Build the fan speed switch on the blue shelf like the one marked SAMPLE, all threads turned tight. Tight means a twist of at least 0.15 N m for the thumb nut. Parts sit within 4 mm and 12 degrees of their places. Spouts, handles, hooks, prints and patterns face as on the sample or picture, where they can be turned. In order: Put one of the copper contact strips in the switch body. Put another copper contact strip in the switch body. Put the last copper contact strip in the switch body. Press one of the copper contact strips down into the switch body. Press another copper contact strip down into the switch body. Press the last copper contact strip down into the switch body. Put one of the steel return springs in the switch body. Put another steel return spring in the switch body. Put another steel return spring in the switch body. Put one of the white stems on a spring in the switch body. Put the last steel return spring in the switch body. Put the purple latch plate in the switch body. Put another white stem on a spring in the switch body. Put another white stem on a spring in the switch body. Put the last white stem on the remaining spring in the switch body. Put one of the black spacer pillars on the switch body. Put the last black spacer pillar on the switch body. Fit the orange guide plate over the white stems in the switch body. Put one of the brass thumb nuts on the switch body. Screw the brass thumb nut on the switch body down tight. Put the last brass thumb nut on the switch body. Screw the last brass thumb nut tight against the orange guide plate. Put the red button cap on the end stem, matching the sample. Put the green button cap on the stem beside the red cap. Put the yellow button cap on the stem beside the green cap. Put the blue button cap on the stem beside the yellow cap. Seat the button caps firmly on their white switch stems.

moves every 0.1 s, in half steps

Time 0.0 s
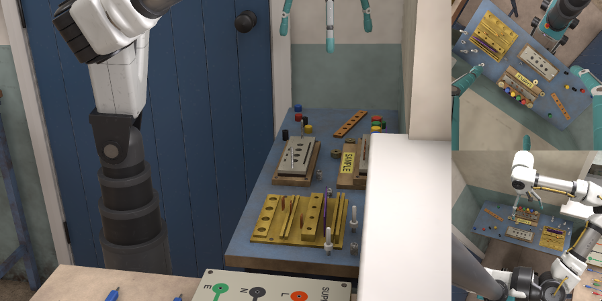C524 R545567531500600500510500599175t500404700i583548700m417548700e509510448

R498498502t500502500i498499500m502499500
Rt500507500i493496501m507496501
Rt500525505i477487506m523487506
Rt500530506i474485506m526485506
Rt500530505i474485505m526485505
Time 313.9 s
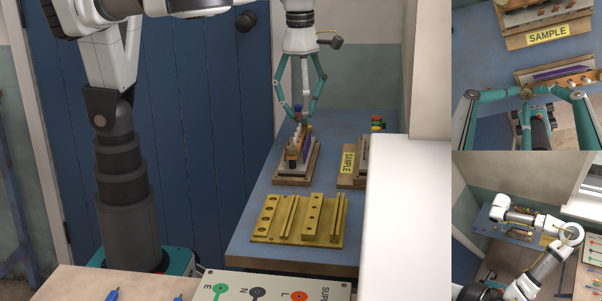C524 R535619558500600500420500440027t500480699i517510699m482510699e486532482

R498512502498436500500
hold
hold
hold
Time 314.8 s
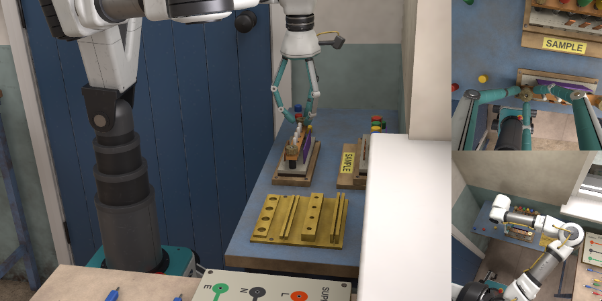C524 R535621558500600499440500420027t500480699i517510699m482510699e487533482

hold
Rt500505500i497498500
Rt500499499i497498500m500501500
Ri496498500
Rt500503499i499500500m501499500
Rt500510498i492496497m509495497
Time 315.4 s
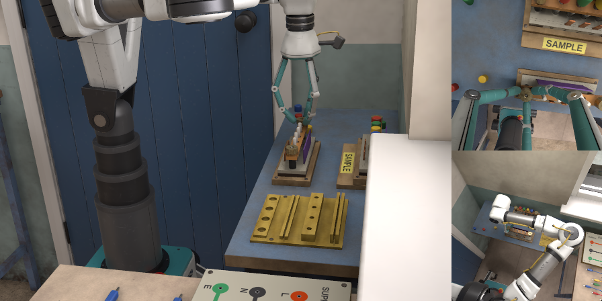C524 R535621558500600499440500420021t500482699i514508700m485508699e487533482

Rt500512497i489494496m512493496
R498498502500524500500t500513496i487492494m514493495
R498498502500568500500i486492494m514492495e498492500
R498498502500608498500
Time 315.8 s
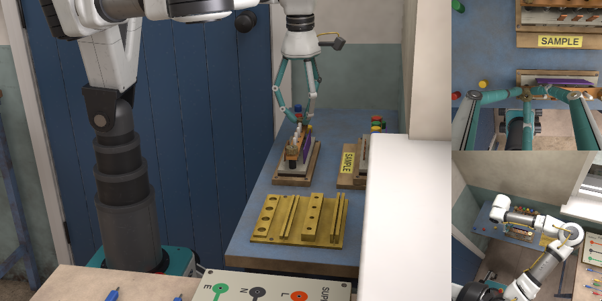C524 R535621558500600500426500433018t500484699i513506699m487509699e487533482

R498498502500632498500i486494495
R498498502500642498500e498492500
R500498502502646500500t500514496i484493494m515490494
R500498502502648500500t500515495i482492493m518488493e496490498
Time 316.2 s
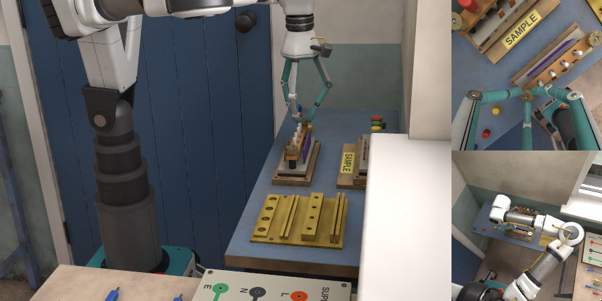C524 R535621558500600500400500493018t500484699i513507699m487509699e486532483

R500498502500648500500t500516495i480490492m520487492
R498498502500650500500i479490492
R498498504500648500500m520486491e500488504
R498498504500648498500
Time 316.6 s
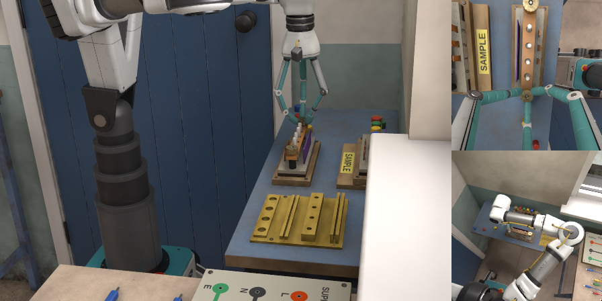C524 R535621558500600500433500575018t500485699i513507699m487509699e486530483

R500498504500648498500
R500498502500648500500e498492500
R500498502500650500500i479491491
R500498502500650500500e500488504
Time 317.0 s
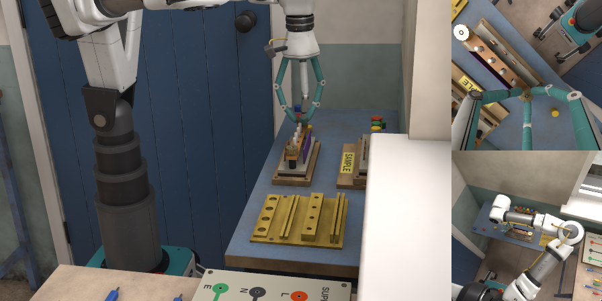C524 R535621558500600500508500600018t500485699i513507699m487509699e486528484

R500498502500648498500i479492492
R500498502500648498500e496486500
R500498502500648498500
R500498502500648500500e498486502
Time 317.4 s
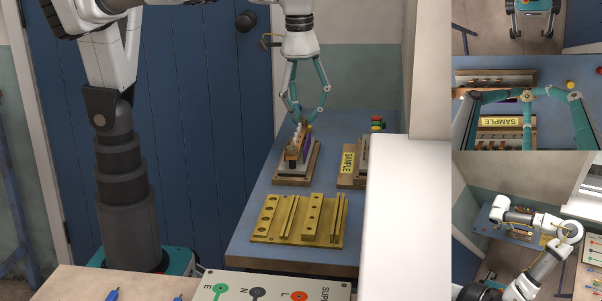C524 R535621559500600499578500563018t500485699i513507699m487509699e486526484

R500498502502648500500
R500498500502648500500e498486502
R500498500500650498500
R500498500500650498500
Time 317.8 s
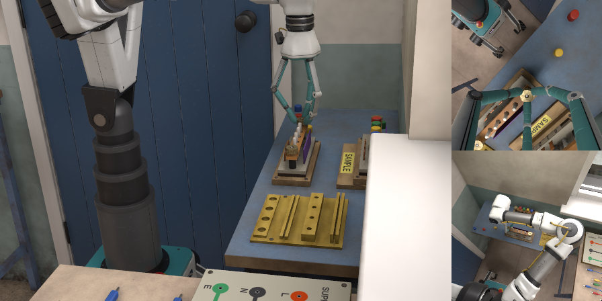C524 R535621559500600500599500487018t500485699i513507699m487509699e486524485

R500498500500650498500i478493492e498486504
R500498500500648500500
R500498500500648500500
R498498500500648500500e498482506
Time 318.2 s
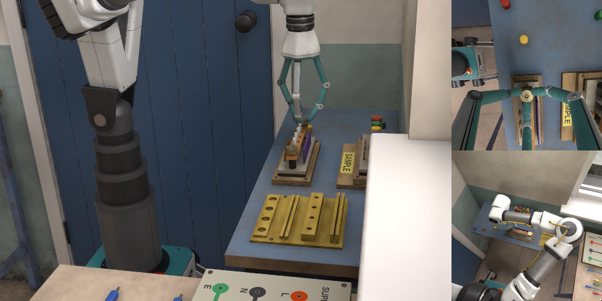C524 R535621559500600500567500426018t500485699i512508699m487509699e486522486

R498498500500648500500
R498498500500624500500
R498498500500582500500
hold
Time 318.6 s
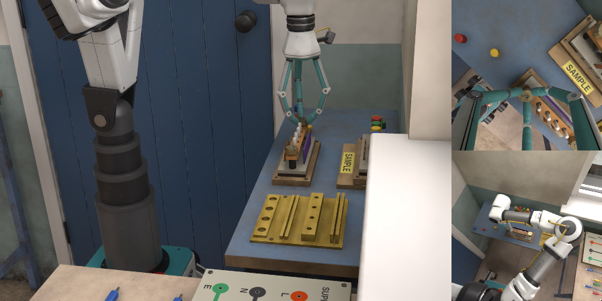C524 R535621559500600500501500400018t500485699i512508699m486508699e486519487

Rt501516494m520488491
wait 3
Rt500508497i489496496m511494496
Rt500500501i500500501m500500501
Rt500499500i501501500m499500500
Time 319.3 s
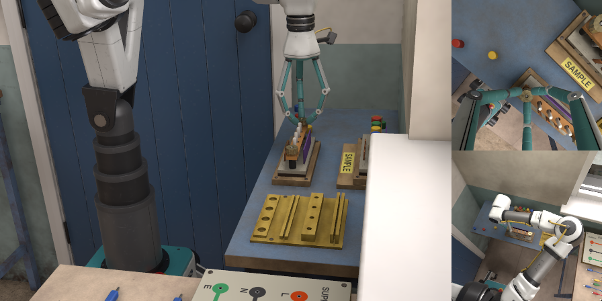C524 R535621558500600500496500400020t500483699i513508699m486509700e486519487

Rt500499500i501501500m499501500
Rt500499499i501502499m498501499
hold
Ri501501500
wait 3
R498494502500492500500
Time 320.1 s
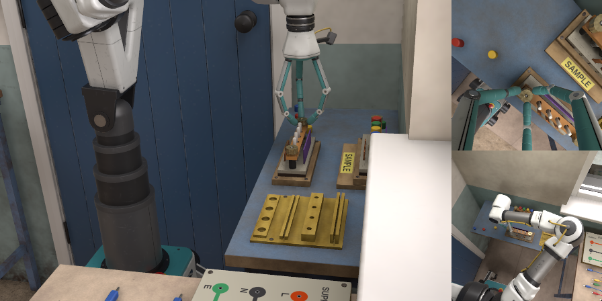C524 R535621558500600500497500400025t500481699i515509699m484510699e486519487

R498486502500480500500
R498484502500452500500
R498486504498416500500e496502494
R498492504498386500500e500512494
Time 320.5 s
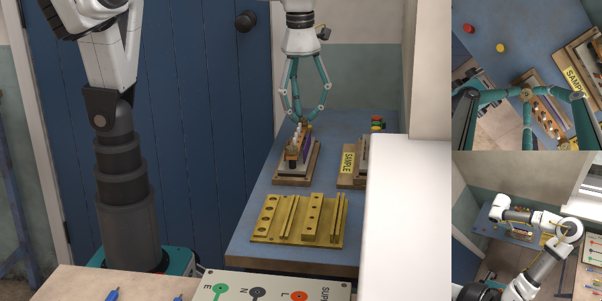C524 R535619558500600500526500403025t500482699i515509699m483510699e485519486

R498496502498370500500t500499500i502501500e500514494
R500498502500362500500m499500501
R500498502500360500500t500498501
R500498502500358500500e498518490
